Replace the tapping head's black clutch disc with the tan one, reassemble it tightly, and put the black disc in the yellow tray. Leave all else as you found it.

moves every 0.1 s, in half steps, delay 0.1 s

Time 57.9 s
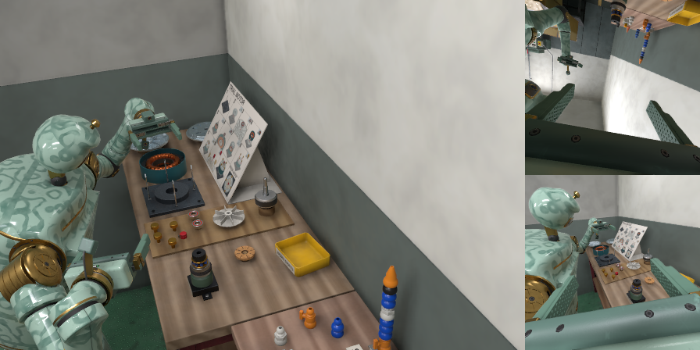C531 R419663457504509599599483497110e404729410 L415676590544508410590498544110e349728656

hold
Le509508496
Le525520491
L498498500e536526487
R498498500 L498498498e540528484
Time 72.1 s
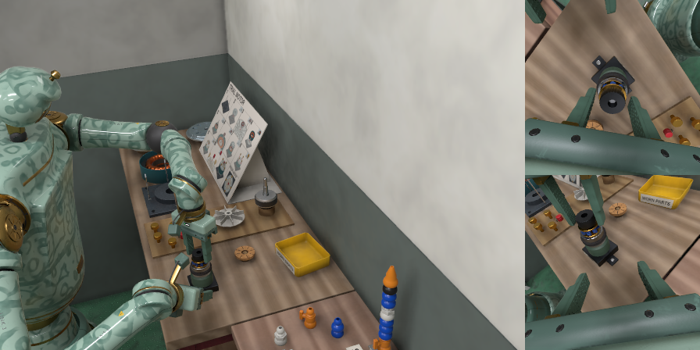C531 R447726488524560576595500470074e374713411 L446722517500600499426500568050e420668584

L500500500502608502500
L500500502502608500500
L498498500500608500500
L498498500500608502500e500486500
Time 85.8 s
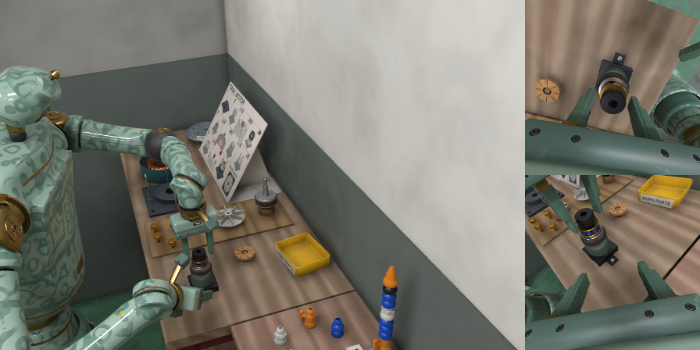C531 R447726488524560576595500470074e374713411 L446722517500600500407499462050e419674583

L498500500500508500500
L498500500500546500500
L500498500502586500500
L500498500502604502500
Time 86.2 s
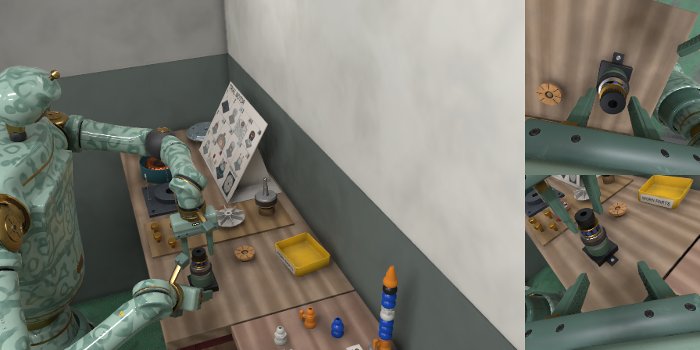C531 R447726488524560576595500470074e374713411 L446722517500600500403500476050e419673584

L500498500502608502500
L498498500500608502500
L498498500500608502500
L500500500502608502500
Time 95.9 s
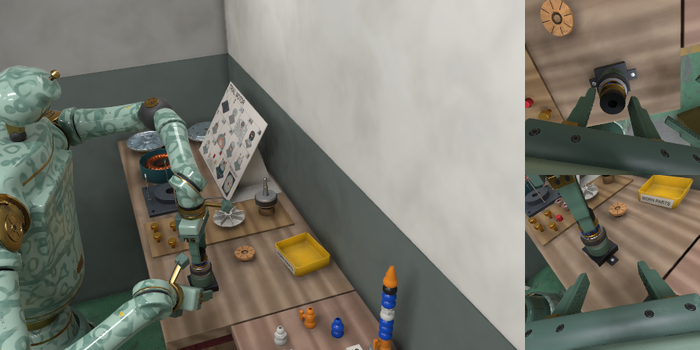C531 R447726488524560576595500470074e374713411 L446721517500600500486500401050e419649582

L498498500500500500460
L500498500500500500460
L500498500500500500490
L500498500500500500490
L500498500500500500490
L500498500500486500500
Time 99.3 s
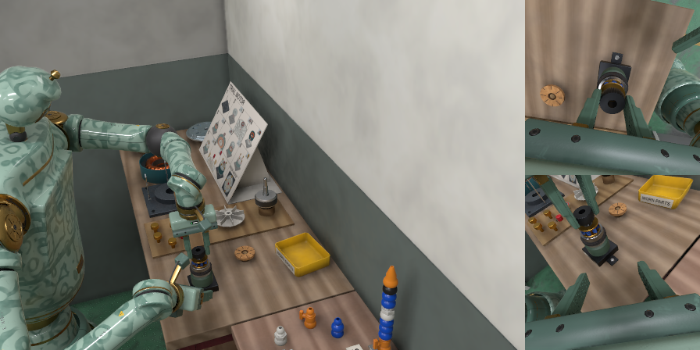C531 R447726488524560576595500470074e374713411 L446720516500600500406500467035e419671583

hold
hold
R499500506 L500492500
R499500515 L498482502
R499500529 L496468509
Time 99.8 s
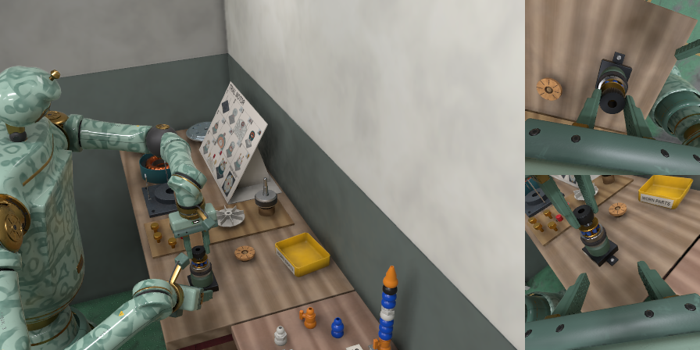C531 R447726489524560576595500470074e374713411 L446720516500600500407500463035e419671583

R500500545 L489458518
R501502561 L481464538
R502502573 L472478554
R500502577e532526551 L468490565
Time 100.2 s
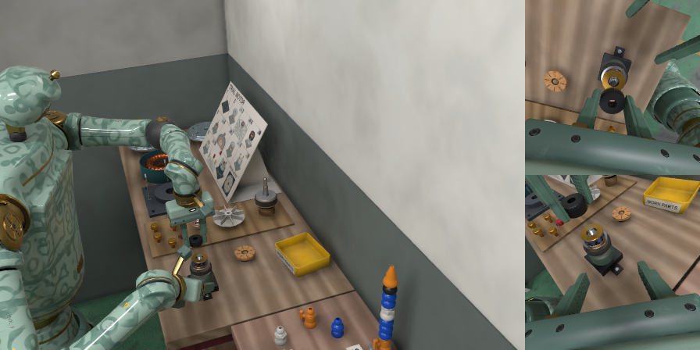C531 R448727497524560576595500470074e378716416 L444712521501600500407501463035e420666588

R500500575e531524553 L466496568
R500500565 L468500565e486514568
R502502551 L471500561500500502500
R500502533 L478500545
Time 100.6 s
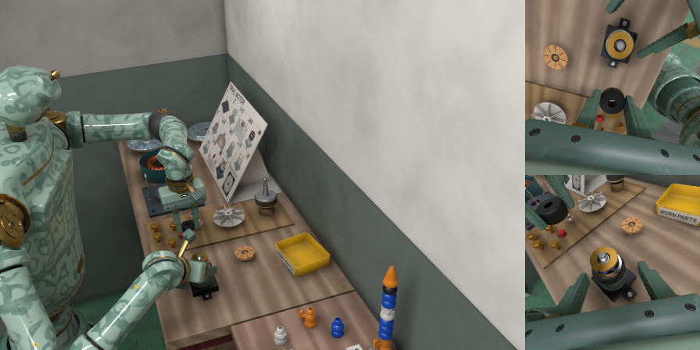C531 R448727513524560576595500470074e385720426 L437711535501600500407501463035e418668603

R500500520 L485498527
L490498512
hold
hold
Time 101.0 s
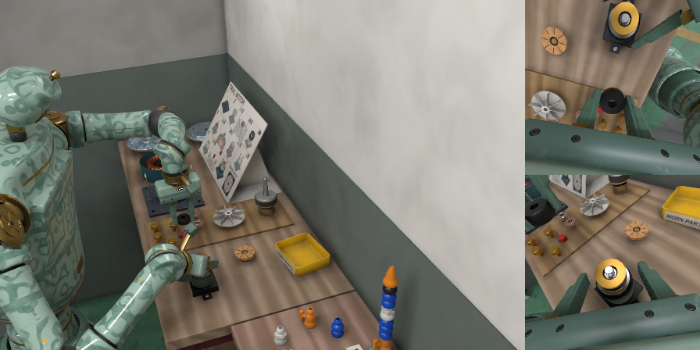C531 R448728518524560576595500470074e387722430 L434711542500600500407500463035e416669610

L500500500
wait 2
R498500502500500500460
R496500503500500500460
R498500502500500500460
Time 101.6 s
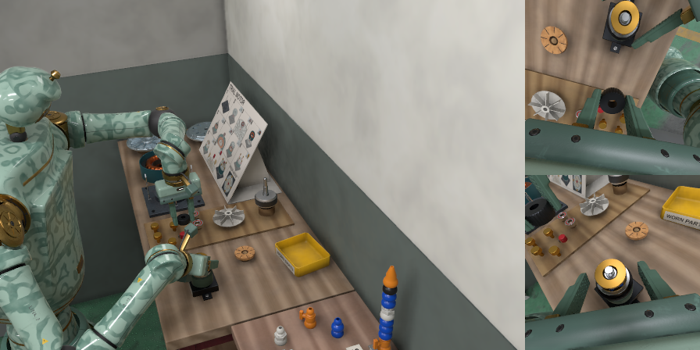C531 R448728519524560576595500470074e387722430 L434711542500600500407500463035e416669610

hold
R498500500500500500460
R498498500500500500460
R498494500500500500490
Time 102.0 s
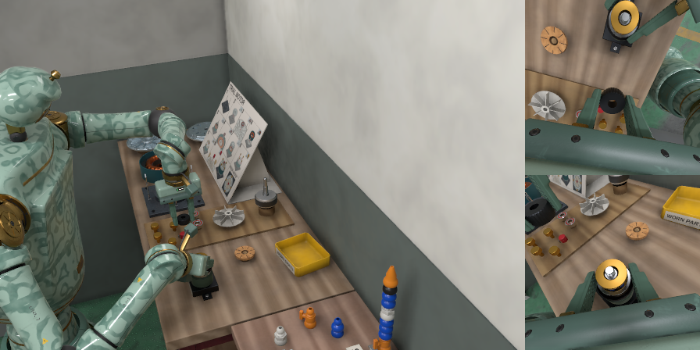C531 R448728519524560576595500470049e387722430 L434711542500600500407500463035e416669610

R500486500500500500490
R500478500500500500490
R498472500
R498470500
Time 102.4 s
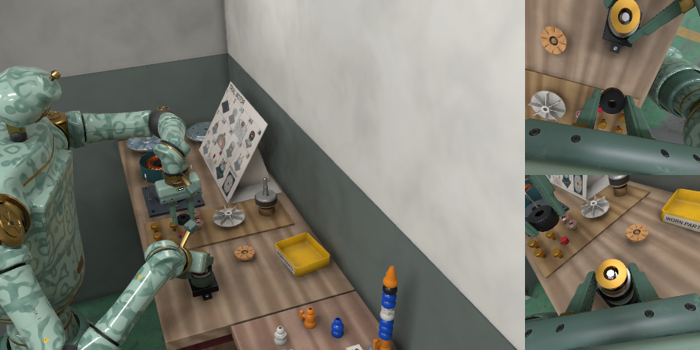C531 R448725519524560576595500470049e388721430 L434711542500600500407500463035e416669610

R498468498
R498470498
R502472500
R514478497500502498500
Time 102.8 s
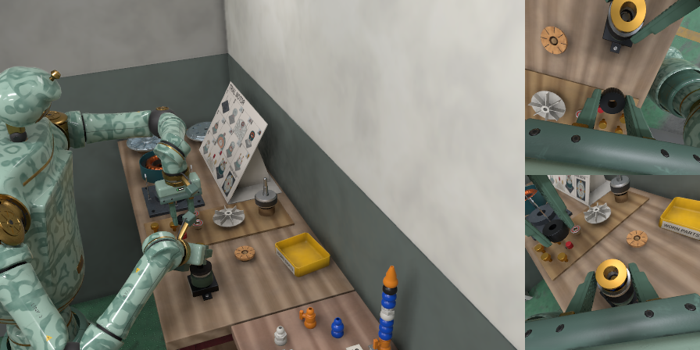C531 R448719519524560576595500470049e391719429 L434711542500600500407500463035e416669610

R528486495500506498500
R543498492502510500500
R553510490502514500500
R559516489500516500500e508506521
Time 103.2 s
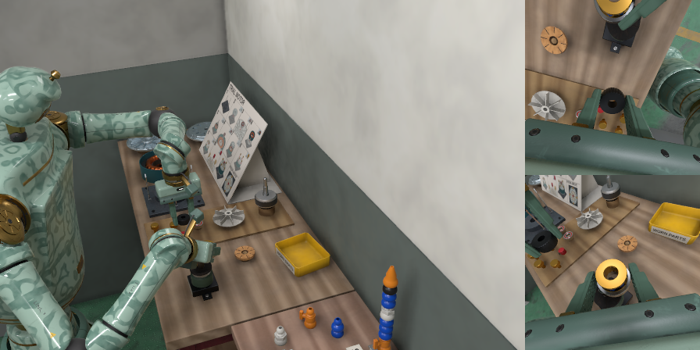C531 R455717517528560575594500465049e394717430 L434711542500600500407500463035e416669610

R559518489500514500500
R559520489500514498500
R557522489500514498500
R555528490500514500500
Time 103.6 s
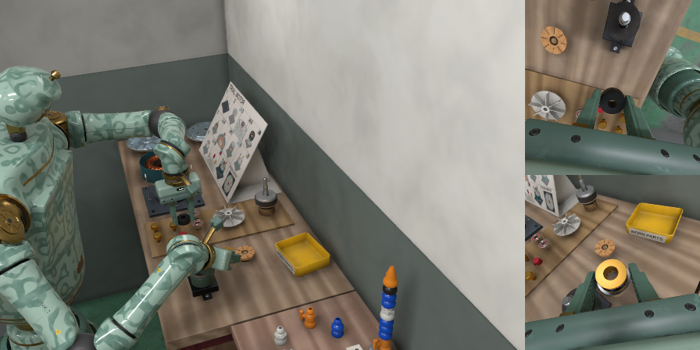C531 R468722515536560572590500455049e396718434 L434711542500600500407500463035e416669610

R553532490500514500500
R547540489500514498500
R539546491500514498500
R529550492500514500500
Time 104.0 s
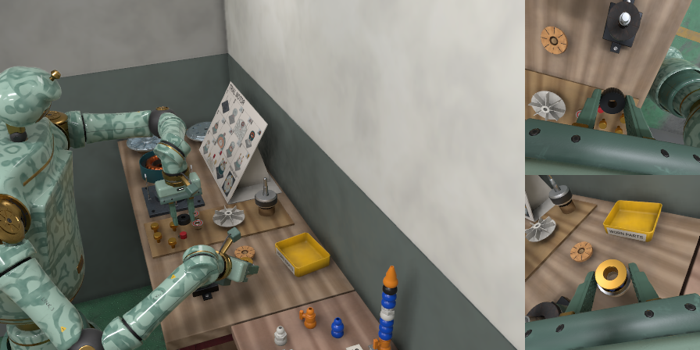C531 R479730513543560568585500447049e398719438 L434711542500600500407500463035e416669610

R522550496500512500500
R511546496500510500500e482520522
R504538497500508500500
R500526498
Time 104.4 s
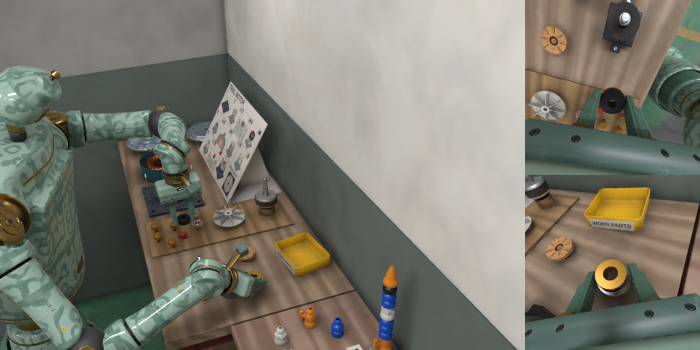C531 R484740512548560564580500440049e395722442 L434711542500600500407500463035e416669610

R498520500
R498512500
R498506500
R498502500
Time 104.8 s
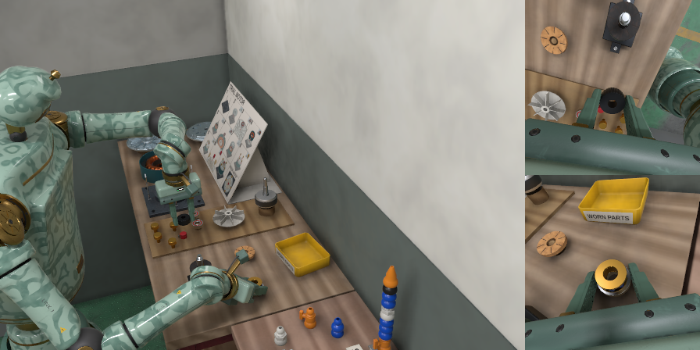C531 R484745512548560564579500439049e393724444 L434711542500600500407500463035e416669610

hold
hold
R498500500500500500527
hold
hold
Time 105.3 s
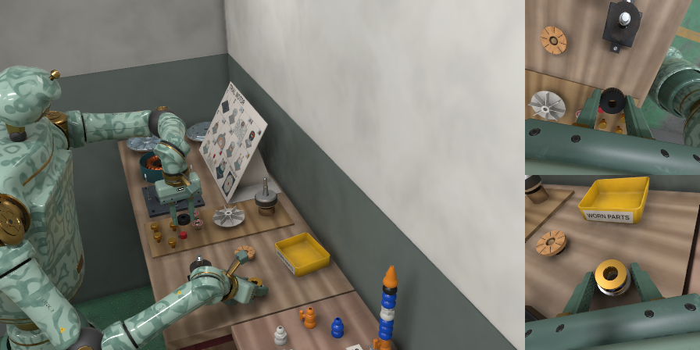C531 R484745512549560564579500439070e393724444 L434711542500600500407500463035e416669610

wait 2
R500496498
R500494498
R498488500
R496478501
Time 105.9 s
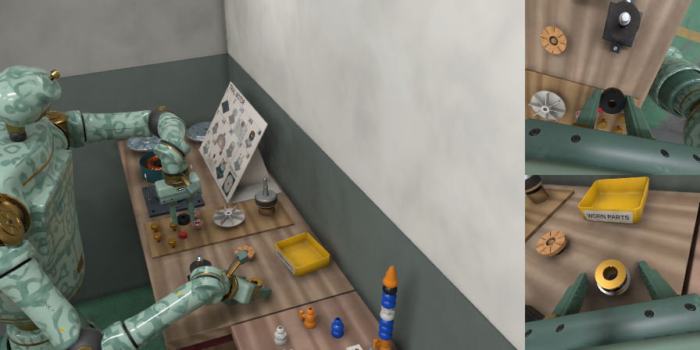C531 R484745512548560564579500439076e393724444 L434711542500600500407500463035e416669610

R490456502498496500500
R482436503498492500500
R465420507498490500500
R445414510498490500500
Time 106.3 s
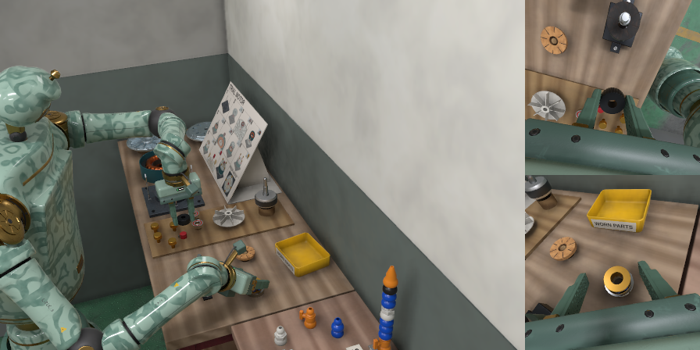C531 R482736512547561564581500441076e395721441 L434711542500600500407500463035e416669610

R429416513498490500500
R418426518498488502500e501488475
R410436517498488502500e500490480
R406450518498486502500e496492480
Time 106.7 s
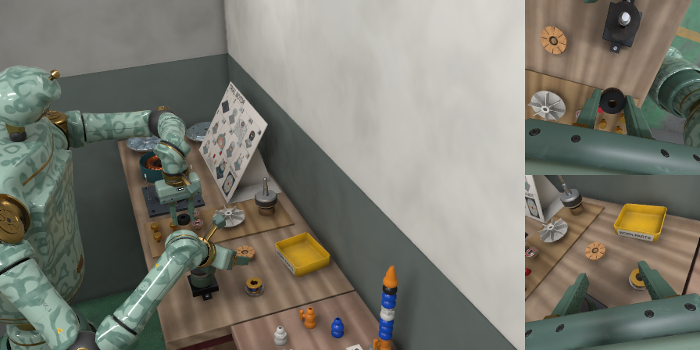C531 R468719515542562567585499447076e397717435 L434711542500600500407500463035e416669610

R414496516498484502500
R431546513498482502500
R459570508498486502500
R482570503498490502500
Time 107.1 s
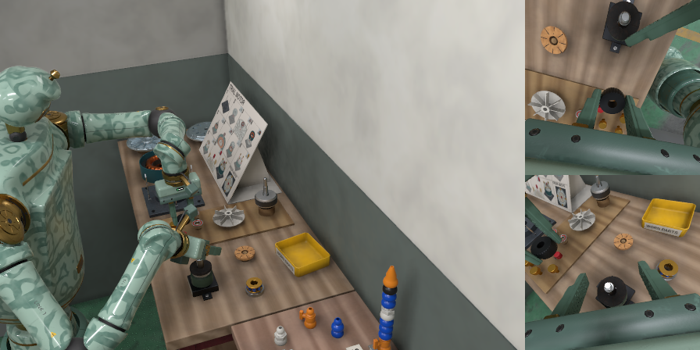C531 R451718518534563570590499457076e392719431 L434711542500600500407500463035e416669610

R496554503
R498534500500496500500
R498514500
hold
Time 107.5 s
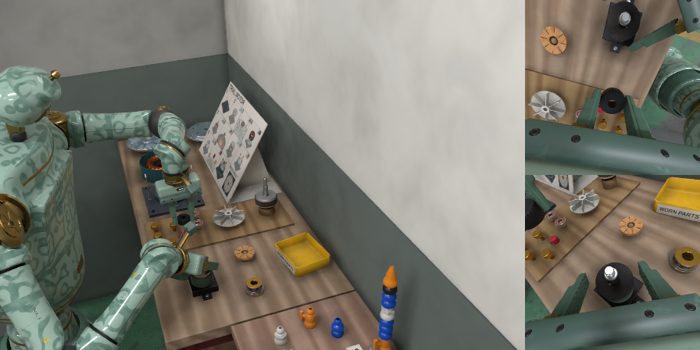C531 R448729519530564571592500461076e387722430 L434711542500600500407500463035e416669610

hold
hold
R500500500500500500460
R500500500500500500460
R500498500500500500460
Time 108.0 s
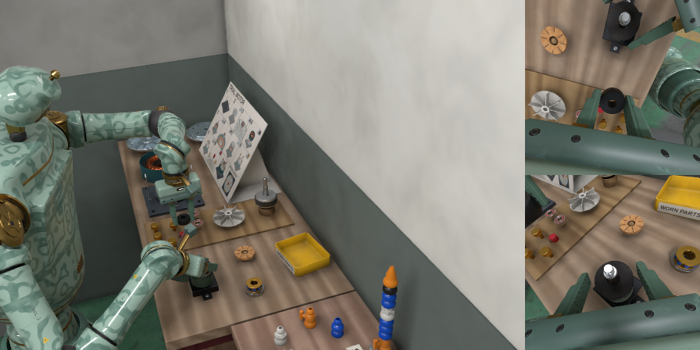C531 R449730519529564571592500462057e387722430 L434711542500600500407500463035e416669610

R500498500500500500490
R500498500500500500490
R500498500500500500490
hold
R498500500
R498494500
R498486500
